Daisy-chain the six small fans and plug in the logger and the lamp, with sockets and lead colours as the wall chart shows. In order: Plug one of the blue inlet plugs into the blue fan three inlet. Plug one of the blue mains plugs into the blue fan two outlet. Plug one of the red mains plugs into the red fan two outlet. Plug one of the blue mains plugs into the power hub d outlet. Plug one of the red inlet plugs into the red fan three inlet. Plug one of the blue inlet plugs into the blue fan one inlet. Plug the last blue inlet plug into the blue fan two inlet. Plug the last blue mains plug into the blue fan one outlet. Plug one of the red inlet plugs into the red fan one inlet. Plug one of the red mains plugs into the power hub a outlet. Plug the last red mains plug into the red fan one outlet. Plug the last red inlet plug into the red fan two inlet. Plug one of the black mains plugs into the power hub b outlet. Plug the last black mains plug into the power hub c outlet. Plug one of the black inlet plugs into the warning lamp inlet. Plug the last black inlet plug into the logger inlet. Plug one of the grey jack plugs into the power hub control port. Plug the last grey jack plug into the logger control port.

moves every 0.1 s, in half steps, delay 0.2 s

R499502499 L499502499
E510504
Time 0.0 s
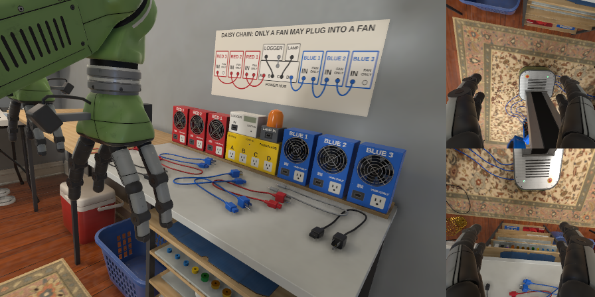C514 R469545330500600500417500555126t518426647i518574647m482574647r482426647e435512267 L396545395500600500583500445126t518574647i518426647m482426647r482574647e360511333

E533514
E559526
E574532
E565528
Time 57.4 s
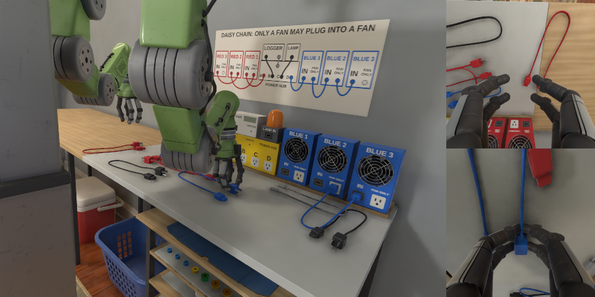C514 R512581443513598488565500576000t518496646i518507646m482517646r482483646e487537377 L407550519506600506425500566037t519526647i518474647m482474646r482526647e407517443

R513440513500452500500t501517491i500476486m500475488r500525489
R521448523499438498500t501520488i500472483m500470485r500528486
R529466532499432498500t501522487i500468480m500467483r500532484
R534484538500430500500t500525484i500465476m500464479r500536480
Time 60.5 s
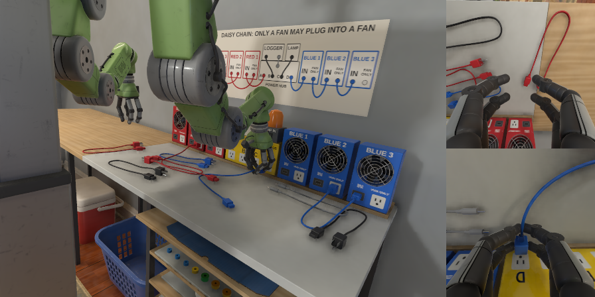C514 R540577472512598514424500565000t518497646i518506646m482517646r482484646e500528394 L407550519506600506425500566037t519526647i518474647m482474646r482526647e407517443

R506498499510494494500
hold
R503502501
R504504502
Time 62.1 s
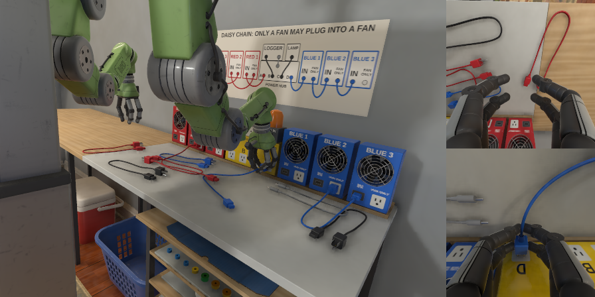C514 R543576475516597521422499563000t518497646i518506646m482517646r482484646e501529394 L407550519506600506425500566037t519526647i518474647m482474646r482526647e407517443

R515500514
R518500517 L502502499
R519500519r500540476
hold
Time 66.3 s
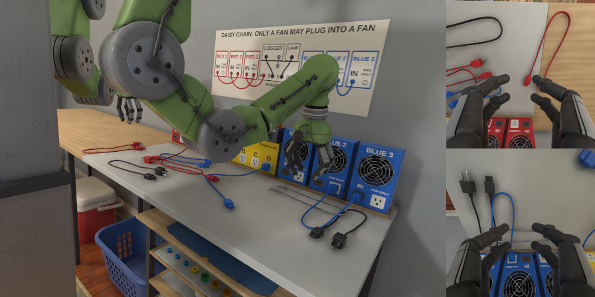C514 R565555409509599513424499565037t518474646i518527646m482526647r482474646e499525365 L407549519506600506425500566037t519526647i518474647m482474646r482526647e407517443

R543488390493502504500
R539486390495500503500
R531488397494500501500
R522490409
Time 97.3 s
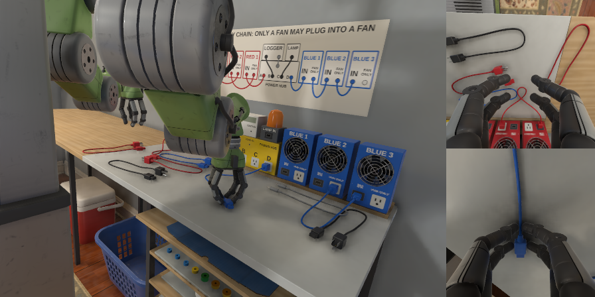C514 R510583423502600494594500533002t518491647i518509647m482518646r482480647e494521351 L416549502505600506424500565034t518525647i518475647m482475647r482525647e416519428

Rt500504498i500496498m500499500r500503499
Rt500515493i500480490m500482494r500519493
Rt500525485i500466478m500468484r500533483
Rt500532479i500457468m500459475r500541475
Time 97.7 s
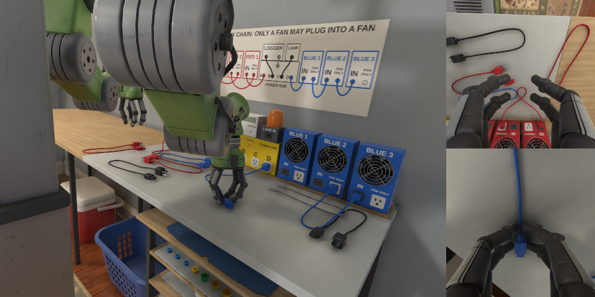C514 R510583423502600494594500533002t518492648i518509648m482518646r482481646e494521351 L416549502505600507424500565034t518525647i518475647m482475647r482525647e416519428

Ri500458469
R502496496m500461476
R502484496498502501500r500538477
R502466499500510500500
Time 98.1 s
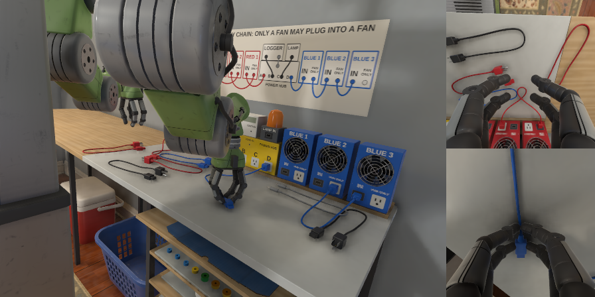C514 R510583423502600494594500533000t518493647i518508647m482516646r482485645e494521351 L416549502505600506424500565034t518525647i518475647m482475647r482525647e416519428

R503454501500524500500
R508446502500544500500
R514446503500560500500
R520450506500568500500
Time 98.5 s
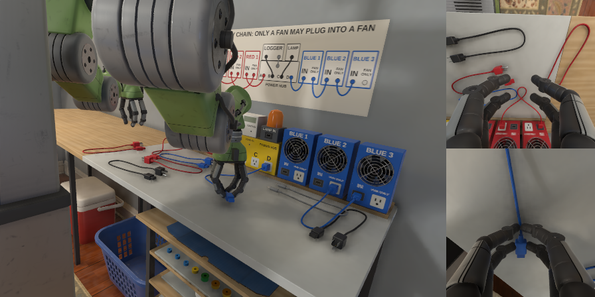C514 R511576423501600494598500522000t518493647i518508647m482516646r482485645e494518352 L416549502505600506424500565034t518525647i518475647m482475647r482525647e416519428

R524456509500570500500
R529462513500570500500
R532468514500572500500
R533476515500570500500
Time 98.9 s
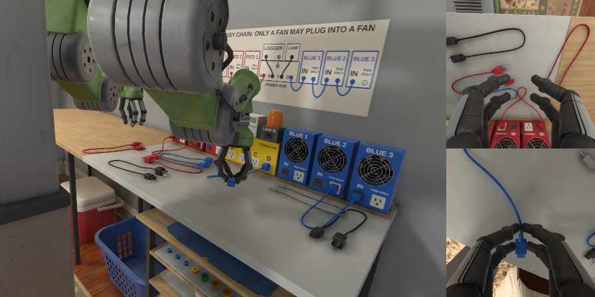C514 R515565425498600494597500474000t518493647i518508647m482516646r482485645e496516356 L416549502505600506424500565034t518525647i518475647m482475647r482525647e416519428

R535480516499570498500
R535486516499570498500
R535492516502570499500
R533496515502570499500
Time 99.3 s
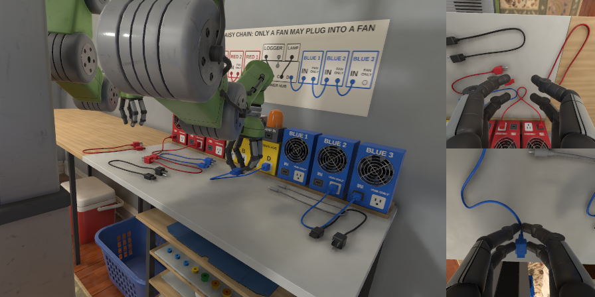C514 R522560428496600495572500430000t518493647i518508647m482516646r482485645e499515361 L416549502505600507424500565034t518525647i518475647m482475647r482525647e416519428

R532498514502570499500
R532500514501570497500
R529502513501570497500e515498517
R526502512502572499500e513492513
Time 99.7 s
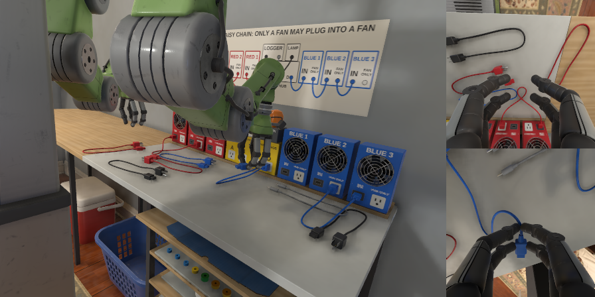C514 R529559432494600498529500404000t518493647i518508647m482516646r482485645e503518365 L416549503505600507424500565034t518525647i518475647m482475647r482525647e416519428

R523504512502572499500e513500513 Le501492502
R523504512502570499500
R524504513502570499500
R523504514502572499500
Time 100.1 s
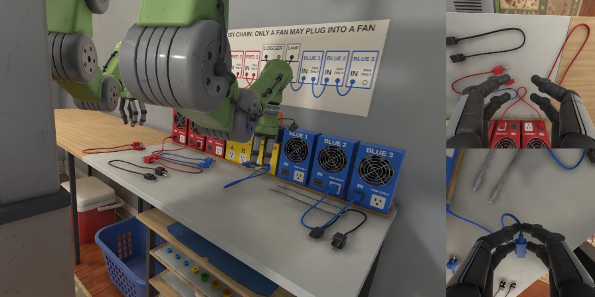C514 R534559435495600501479500402000t518493647i518508647m482516646r482485645e505519368 L416549502505600506424500565034t518525647i518475647m482475647r482525647e416519428

R518508515500572500500
R516510516500570500500
R518512517500570500500
R518512517502572499500
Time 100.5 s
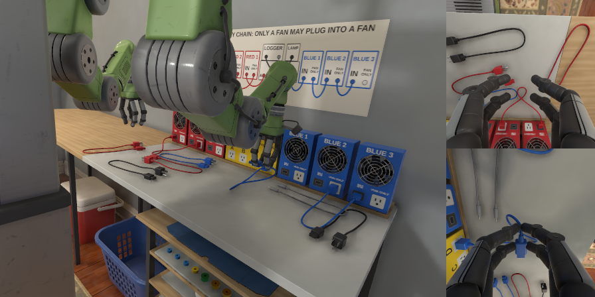C514 R539560439496600503434500425000t518493647i518508647m482516646r482485645e507522371 L416549502505600507424500565034t518525647i518475647m482475647r482525647e416519428

R518514517502572499500
R517518520502570499500
R515522521500570500500
R513526522500572500500
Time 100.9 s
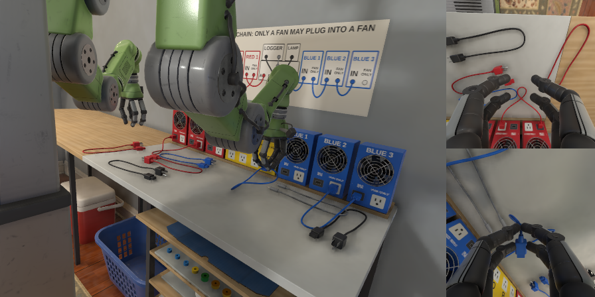C514 R542562443499600505406500466000t518493647i518508647m482516646r482485645e509525375 L416549502505600507424500565034t518525647i518475647m482475647r482525647e416519428

R513528522500572500500
R514530527502570499500
R516532530502570499500
R520530533502570499500
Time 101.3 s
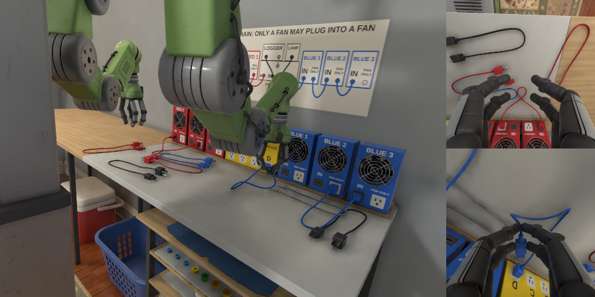C514 R545568448501600504401500516000t518493647i518507647m482516646r482485645e511527379 L416549503505600507424500565034t518525647i518475647m482475647r482525647e416519428

R522528536502564499500
R524522537503546501500
R524516532503526501500
R522508524502512499500
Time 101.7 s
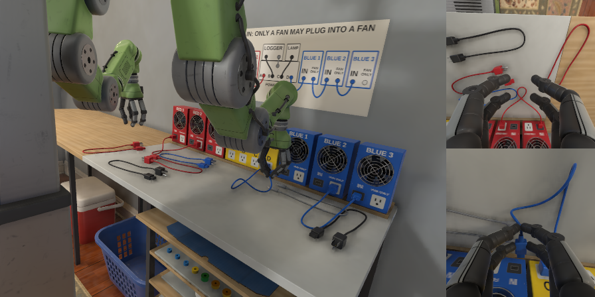C514 R549573455503600503419500559000t518493647i518507647m482516646r482485645e514525386 L416549502505600507424500565034t518525647i518475647m482475647r482525647e416519428

R516506516
R510504508
R504502502
hold
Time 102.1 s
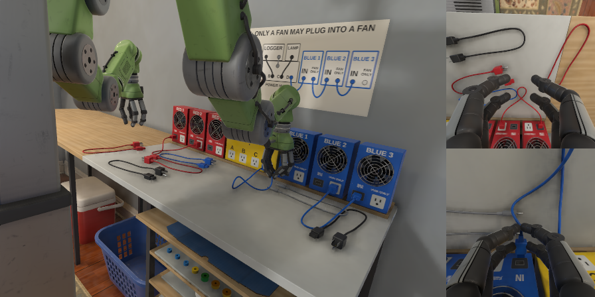C514 R554575460503600503424500565000t518493647i518507647m482516646r482485645e517522390 L416549503505600507424500565034t518525647i518475647m482475647r482525647e416519428

hold
R502502499
hold
hold
hold
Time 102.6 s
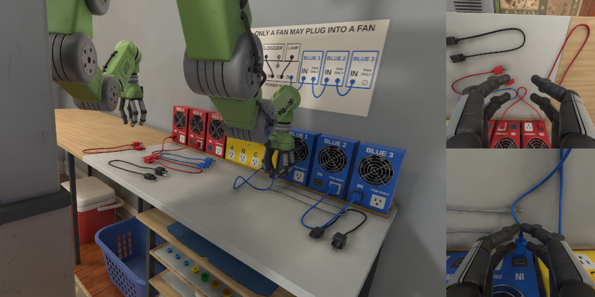C514 R554575461503600503424500565000t518493647i518507647m482516646r482485645e517522390 L416549502505600506424500565034t518525647i518475647m482475647r482525647e416519428

R506502499503496501500
R512502500504494500500
R513502502
R509500504
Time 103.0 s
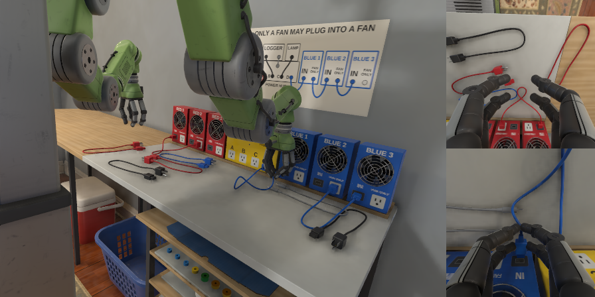C514 R555575461503600505423499563000t518493647i518507647m482516646r482485645e517522390 L416549503505600506424500565034t518525647i518475647m482475647r482525647e416519428

R508500505
R506500506
R505502504
R505502504
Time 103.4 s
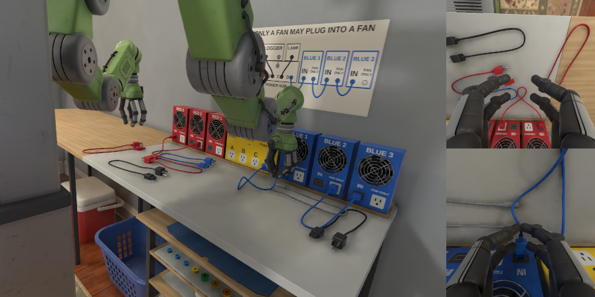C514 R557575463503600505422499563000t518493647i518507647m482516646r482485645e518521391 L416549503505600506424500565034t518525647i518475647m482475647r482525647e416519428

R507502503
R508500505
hold
hold
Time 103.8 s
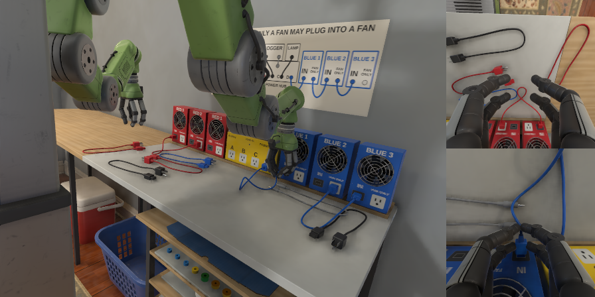C514 R557575463503600505423499563000t518493647i518507647m482516646r482485645e519520392 L416549502505600507424500565034t518525647i518475647m482475647r482525647e416519428

hold
hold
R505502504
R509502507
R511500510
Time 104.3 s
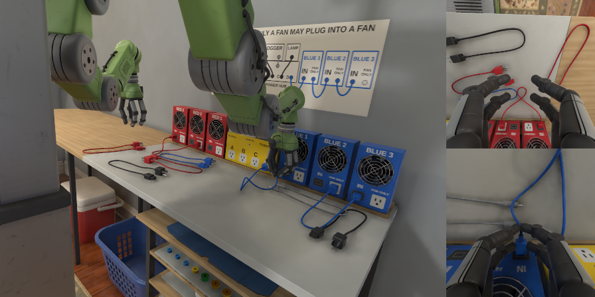C514 R558575464503600505423499563000t518493647i518507647m482516646r482485645e519519393 L416549502505600506424500565034t518525647i518475647m482475647r482525647e416519428

R514500512
R516502516
R515502514
hold
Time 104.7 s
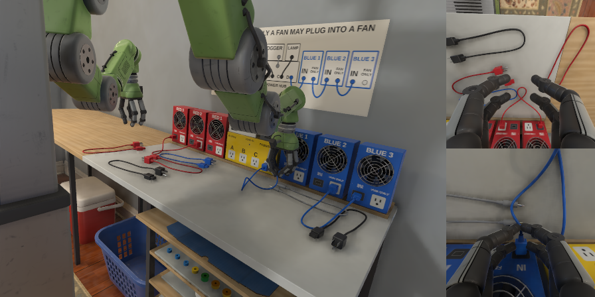C514 R559575465503600505423499563000t518493647i518507647m482516646r482485645e521517394 L416549502505600507424500565034t518525647i518475647m482475647r482525647e416519428

hold
hold
R508502505
R501502497
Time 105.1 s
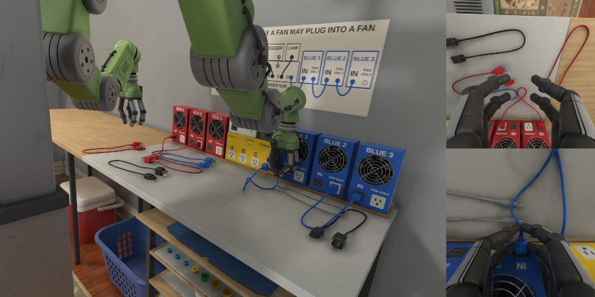C514 R559575465502600505423499563000t518493647i518507647m482516646r482485645e521517395 L416548502505600507424500565034t518525647i518475647m482475647r482525647e416519428

R499502494
R496502493
hold
hold
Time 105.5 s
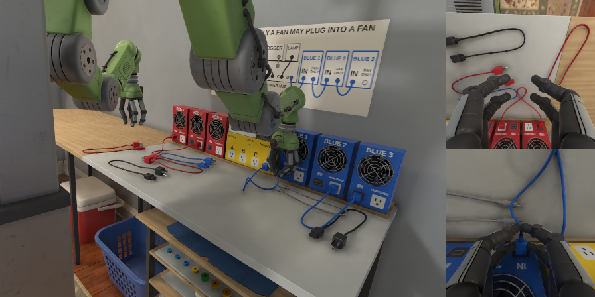C514 R559575465503600505422499563000t518493647i518507647m482516646r482485645e520519393 L416549503505600506424500565034t518525647i518475647m482475647r482525647e416519428

R498502497t501530481i500460471
R501502497t501520487i500471481m500471484r500528485
Rt501499496i500496495m500491496r500508496
R501502497t501484500i500515500m500507501r500492501
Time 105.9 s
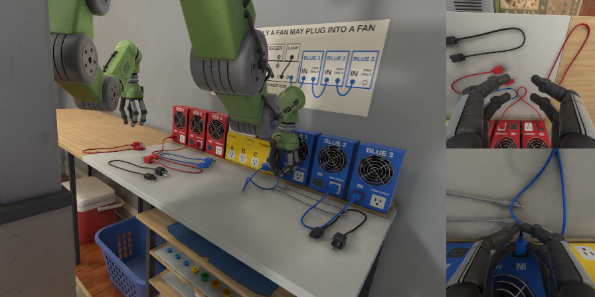C514 R559575465503600505422499563000t518493647i518507647m482516646r482485645e520519393 L416549503505600506424500565034t518525647i518475647m482475647r482525647e416519428

Rt501482500i500519500m500509501r500490501
Rt501482501i500521501m500510501r500490501
Rt500493501i500510501r500494501
Rt500499500i500502500m500502500r500498500
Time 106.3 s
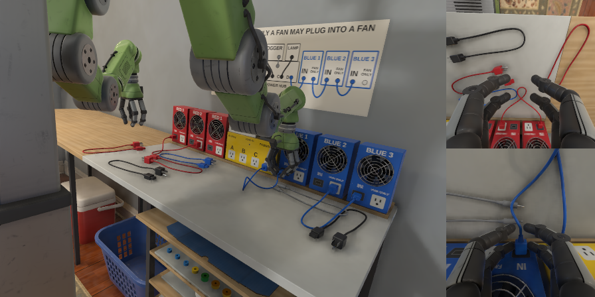C514 R559575465503600505423499563027t518477646i518520646m482522646r482478646e520519393 L416549502505600506424500565034t518525647i518475647m482475647r482525647e416519428

Rt500502500
R499500498t500502500i500498500r500501500
R496490493m500499500
R492478486500498500500
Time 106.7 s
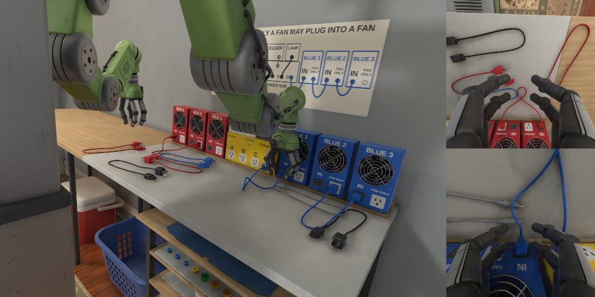C514 R559575465503600505423499563035t519474646i518526646m482526647r482474646e520519393 L416549503505600506424500565034t518525647i518475647m482475647r482525647e416519428

R487460475500494500500
R487450463498486501500
R496456455498462501500
R506474452497438502500
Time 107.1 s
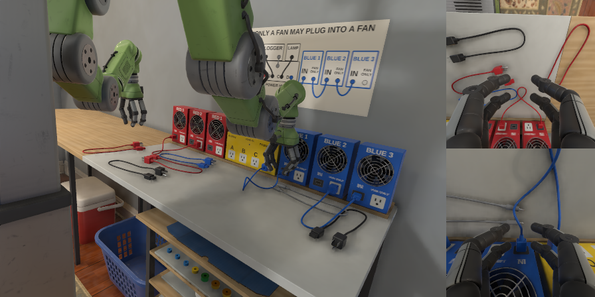C514 R556568460503600506420499559034t519475647i518525646m482525647r482475646e518521390 L416549503505600506424500565034t518525647i518475647m482475647r482525647e416519428

R513490452494424501500
R518498456494420501500
R518504461496420500500
R518508461495420499500
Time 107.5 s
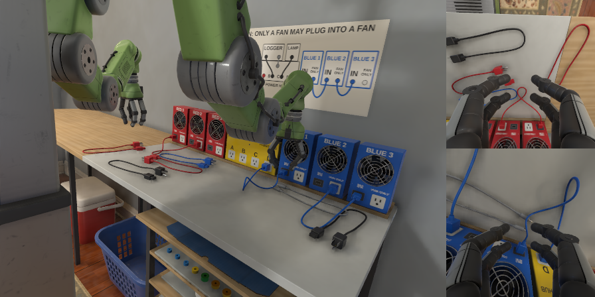C514 R558564451500600504401500515034t519475647i518525646m482525647r482475646e519521385 L416549502505600506424500565034t518525647i518475647m482475647r482525647e416519428

R518510464495420499500
R517514466496422498500
R513524471496432498500
R511532475496444498500
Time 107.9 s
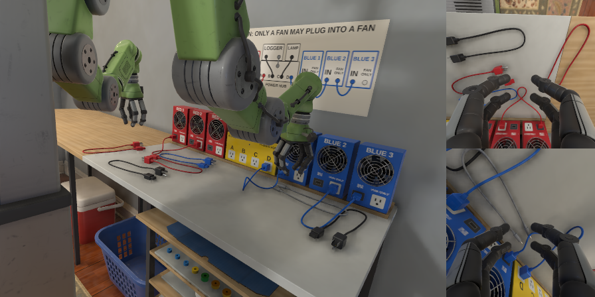C514 R562565444499600501409500459034t519475647i518525646m482525647r482475646e520521381 L416549502505600506424500565034t518525647i518475647m482475647r482525647e416519428

R507532484499466498500
R503528493
R501518497
R500510500
